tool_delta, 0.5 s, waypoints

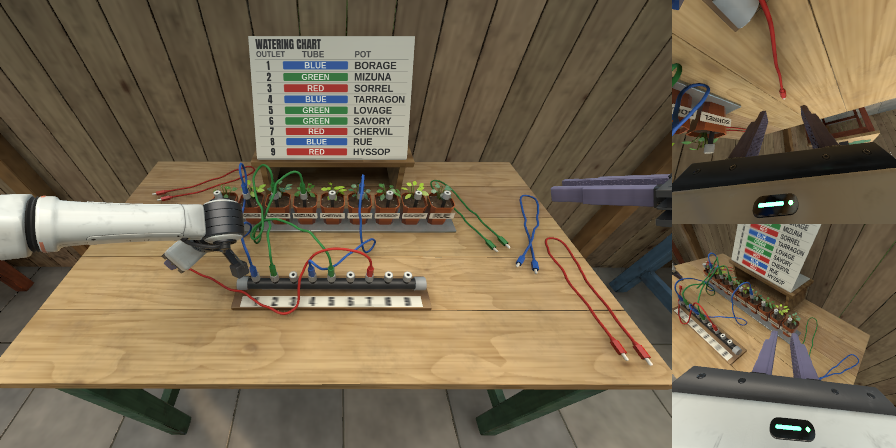R 380 289 363, -45 56 70, 84 0 54, 24. L -342 494 396, -63 70 33, -46 0 -89, 62. Base. Head 0 45. Camera 574, 0 71 70, 100 0 0

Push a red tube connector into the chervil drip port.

R500500500500500500500 L513500515500500500500
